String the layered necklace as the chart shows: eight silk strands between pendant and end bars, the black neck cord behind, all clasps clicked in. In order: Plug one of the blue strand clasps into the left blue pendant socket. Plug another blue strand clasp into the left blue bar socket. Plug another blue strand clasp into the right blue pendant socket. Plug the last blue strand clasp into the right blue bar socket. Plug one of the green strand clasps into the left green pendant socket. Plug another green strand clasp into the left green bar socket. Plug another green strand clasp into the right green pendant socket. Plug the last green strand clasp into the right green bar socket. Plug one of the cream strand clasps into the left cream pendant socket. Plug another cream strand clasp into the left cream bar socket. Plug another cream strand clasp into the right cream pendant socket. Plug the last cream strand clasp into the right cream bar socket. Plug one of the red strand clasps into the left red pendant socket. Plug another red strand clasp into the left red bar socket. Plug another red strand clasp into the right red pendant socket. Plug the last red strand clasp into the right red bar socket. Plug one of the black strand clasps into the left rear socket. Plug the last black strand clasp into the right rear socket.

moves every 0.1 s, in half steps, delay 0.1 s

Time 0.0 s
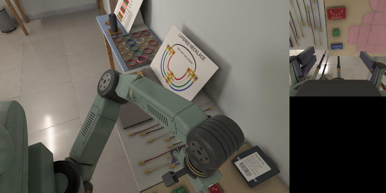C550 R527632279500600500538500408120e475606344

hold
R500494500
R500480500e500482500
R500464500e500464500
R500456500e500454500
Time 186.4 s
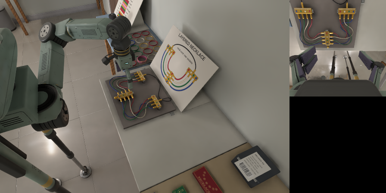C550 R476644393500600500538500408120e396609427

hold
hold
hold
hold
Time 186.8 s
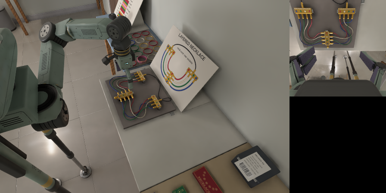C550 R476644393500600500538500408120e396609427

hold
hold
hold
hold
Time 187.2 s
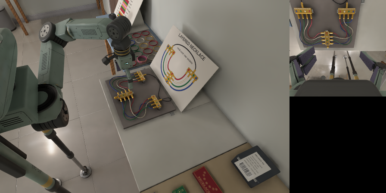C550 R476644393500600500538500408120e396609427

done
